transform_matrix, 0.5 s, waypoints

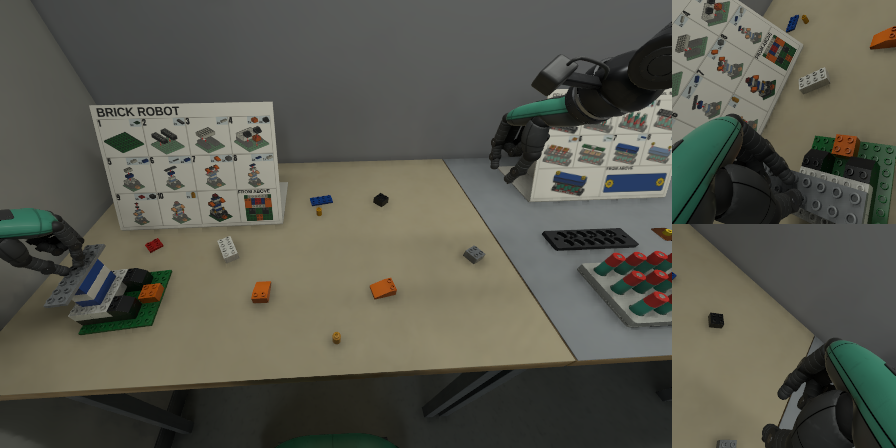R 492 -309 244, 0 0 -100, 100 10 0, 15, tips 15 26 124, 15 68 126, 6 44 75, -10 40 66, -21 39 60. L 400 444 128, 1 -1 -100, -77 64 -1, 0, tips 16 -36 124, 16 -56 125, 6 -43 74, -10 -40 66, -21 -39 60. Base. Head -2 40. Camera 121 -5 487, 71 -3 -70, -4 -100 0
right matrix: -0.098 0.995 -0.002 0.492 0.995 0.098 0.002 -0.309 0.002 -0.002 -1.000 0.244; gripper: 0.015; thumb: 0.015 0.026 0.124; index: 0.015 0.068 0.126; middle: 0.006 0.044 0.075; ring: -0.010 0.040 0.066; little: -0.021 0.039 0.060
left matrix: -0.638 -0.770 0.006 0.400 -0.770 0.638 -0.009 0.444 0.003 -0.010 -1.000 0.128; gripper: 0.000; thumb: 0.016 -0.036 0.124; index: 0.016 -0.056 0.125; middle: 0.006 -0.043 0.074; ring: -0.010 -0.040 0.066; little: -0.021 -0.039 0.060
base: 0.000 0.000 0.000
head: -0.037 0.694

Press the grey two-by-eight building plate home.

right matrix: -0.098 0.995 -0.004 0.494 0.995 0.098 0.000 -0.308 0.001 -0.004 -1.000 0.244; thumb: 0.015 0.025 0.124; middle: 0.006 0.043 0.075; ring: -0.010 0.041 0.066
left matrix: -0.635 -0.773 0.006 0.402 -0.773 0.635 -0.007 0.445 0.001 -0.009 -1.000 0.125; gripper: 0.002; thumb: 0.015 -0.035 0.125; index: 0.015 -0.061 0.126; ring: -0.010 -0.041 0.066; little: -0.021 -0.039 0.059
base: 0.000 0.000 -0.001
